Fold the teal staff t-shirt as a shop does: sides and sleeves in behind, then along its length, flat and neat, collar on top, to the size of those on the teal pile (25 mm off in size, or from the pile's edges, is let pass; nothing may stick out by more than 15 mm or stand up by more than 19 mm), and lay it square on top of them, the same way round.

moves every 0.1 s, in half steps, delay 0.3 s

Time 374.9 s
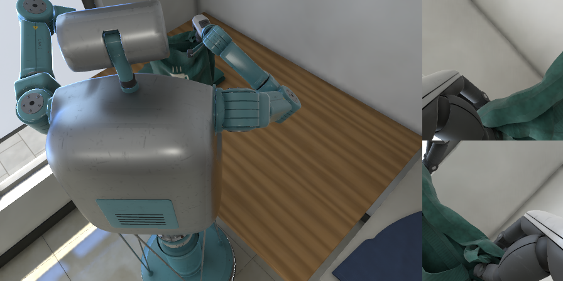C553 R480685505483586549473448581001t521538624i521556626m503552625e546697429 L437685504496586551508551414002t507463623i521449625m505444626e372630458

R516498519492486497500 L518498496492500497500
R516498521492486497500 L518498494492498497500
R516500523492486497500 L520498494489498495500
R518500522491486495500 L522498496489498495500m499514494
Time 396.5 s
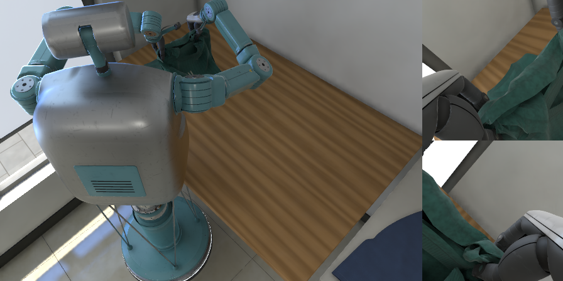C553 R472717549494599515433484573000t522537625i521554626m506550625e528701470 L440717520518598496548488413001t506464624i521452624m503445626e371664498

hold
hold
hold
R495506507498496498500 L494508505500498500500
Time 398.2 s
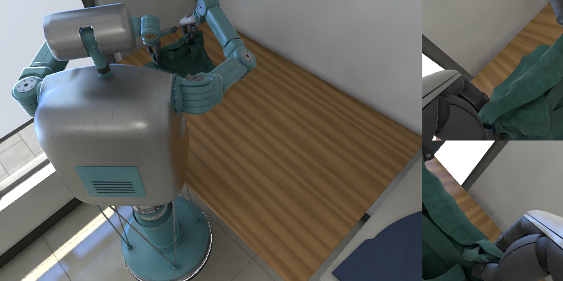C553 R464728559499600503422498563000t523537625i521554626m506550625e513700482 L432728529514599495556488418001t505464624i521452624m503445626e367671499

R482528520 L480526520500494502500e496506500
R482528520500500498500 L482526520500494502500
R484528520500500498500 L482528518498494502500
R484528518 L484528518498494502500
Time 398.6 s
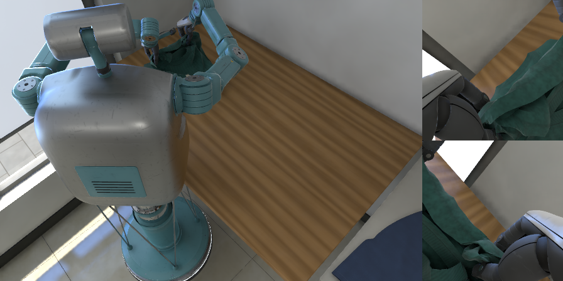C553 R460734563501600501422500563000t523537625i521554626m506550625e506699485 L428734533513599494560487421001t505464624i521452624m503445626e366673499

R483526516 L486526517
R485524515 L487526515500496500500
R487524513 L485526513498496500500
R487524513502502498500 L487524511500496502500
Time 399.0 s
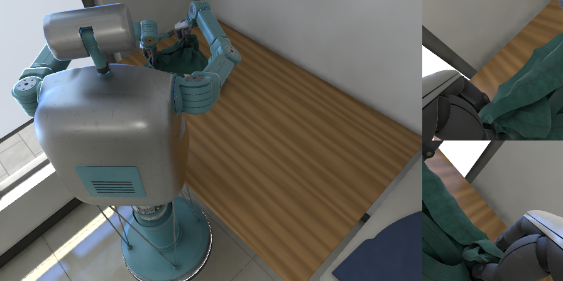C553 R457740567502600501422502563000t523537625i521554626m506550625e500699487 L424740537512599494563488423001t505464624i521452624m503445626e366676499

R489522511502504498500 L489522511500496502500
R489520511502504498500 L491522511500496502500
R491520509502504500500 L491520509
R491518509504504500500 L493518509500498502500
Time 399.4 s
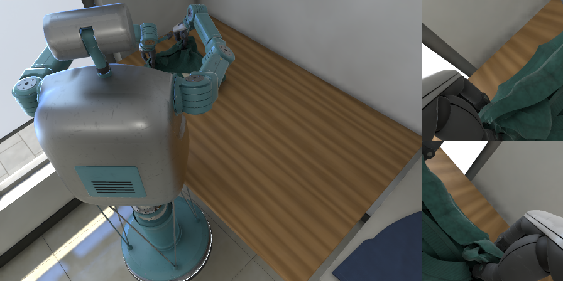C553 R454745570503600501423502564000t523537625i521554626m506550625e495699489 L422745540511599494565488425001t505464624i521452624m503445626e366679499

R493518507504504498500 L493516509
R495516507504504498500 L495516507500498500500
R495516507504504500500 L492516505502498500500
R494514505504504500500 L494514505502498502500
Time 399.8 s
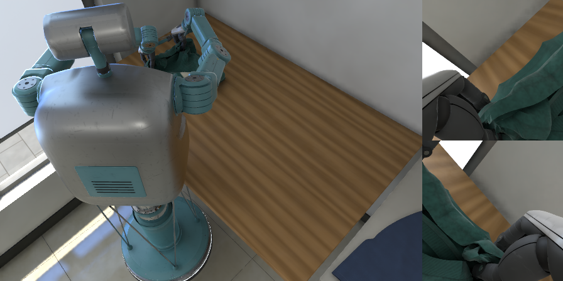C553 R452749572504600503425501566000t523537625i521554626m506550625e492700489 L420749542510599494567489426001t505464624i521452624m503445626e366682499

R496508502
L500502502
R500500502
hold
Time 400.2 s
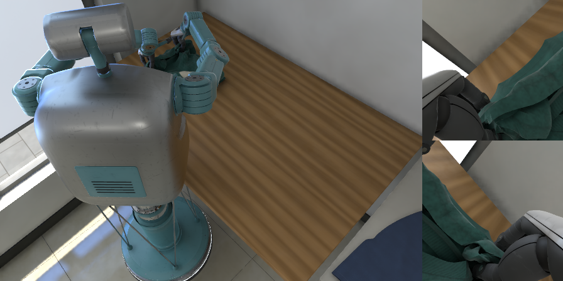C553 R451752573505600505427500568000t522537625i521554626m506550625e491702488 L419752543510599495567490427001t505464624i521452624m503445626e367683498

hold
hold
hold
hold
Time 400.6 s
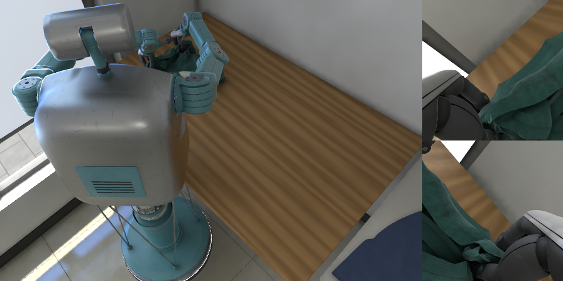C553 R451752573505600505427500568000t522537625i521554626m506550625e491701489 L419752543510599495567490427001t505464624i521452624m503445626e367683498

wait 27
R498504500 L498504500
R498508502 L498508502
R498510502 L496510502
R498510502 L496512502
R498510502 L496510502
R496510502 L498510502
hold
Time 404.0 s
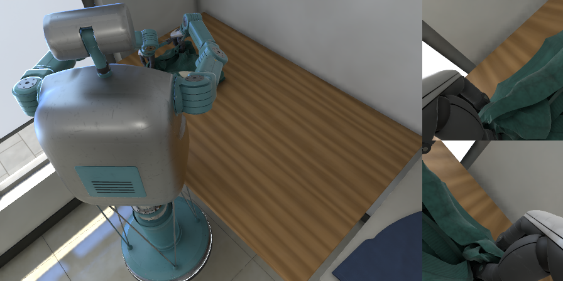C553 R451753573505600505427500568000t522537625i521554626m506550625e490702489 L419754544510599495568490427001t505464624i521452624m503445626e366684498

hold
hold
hold
R500500502500502500500t497531485i499478489m499492495 L498500502t513467486i498515492m502511494
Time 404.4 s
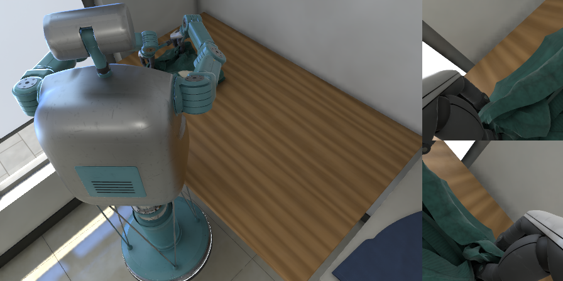C553 R450755573505600505427500568000t522537625i521554626m506550625e488702489 L418755544510599495567490427001t505464624i521452624m503445626e367685498

R498500504t495515494i500492496m499503499 L496500504t511483494i499501498m502500497
R496500504502502502500t493492499i501513500m499514500 Lt510507500i500481501m501485499
Rt493480500i501523500m498526501 L496498504t510519501i500472502m500480500
R498500502502502502500t493477500i500522499m498524500 L496498504t509523501i500474500m500480500
Rt496481500m499516500 L496498504m500488500
R498500502502500500500t499493500i500504499m500505500 L496500502t501506500i500495499m500496500e500492502
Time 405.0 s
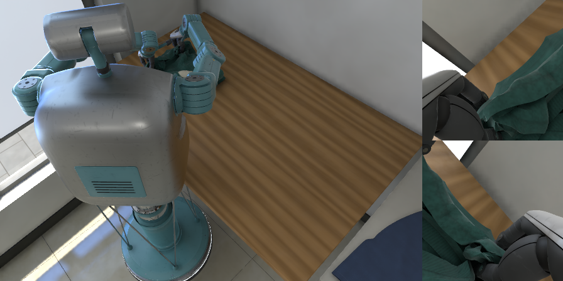C553 R450755574504600506428499569017t518532624i521564626m505562625e488702489 L418755544509599495568490427019t513469624i521437625m504433625e366685498

R498500502502500500500t500499500 L496500502t499501500
R496498504502502502500m500499500 L498498504t499499500i500502500m500501500
R496498504502502502500i500499500 L496498504t499499500
R496500502502502502500
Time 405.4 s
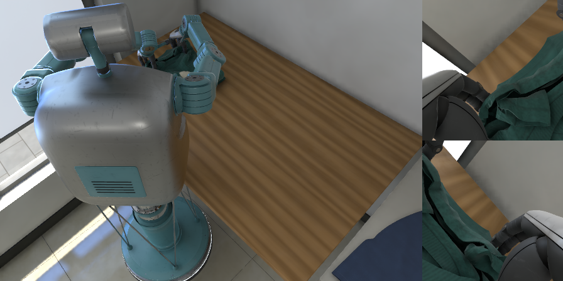C553 R449755575504600507428498569048t514515624i521578625m504578625e488702489 L417755545509599495568490427048t516485624i521422625m504422625e366684498

R498500502 L496500502
R498500502502502500500 L496500504
R498498502
R498500502502500500500
